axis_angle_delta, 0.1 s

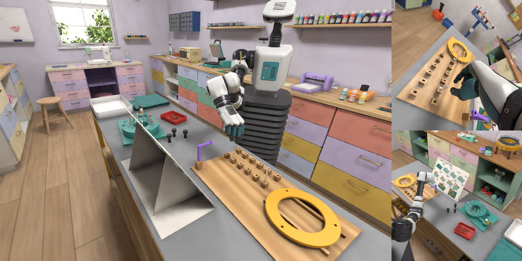R 645 -93 124, 4 5 -100, 61 79 7, 4, tips 15 33 125, 16 61 126, 7 43 74, -10 40 66, -21 39 59. Base. Camera 1317 -14 504, -83 -30 -46, -35 94 1

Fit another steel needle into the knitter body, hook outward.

position: -0.2 0.2 -0.8; rotation: 0.12 0.11 0.99 0.5; gripper: 0.4; thumb: 0.0 0.0 0.0; index: 0.0 0.0 0.0; middle: 0.0 0.0 0.0; ring: 0.0 0.0 0.0; little: 0.0 0.0 0.0
base: 0.0 0.0 0.0
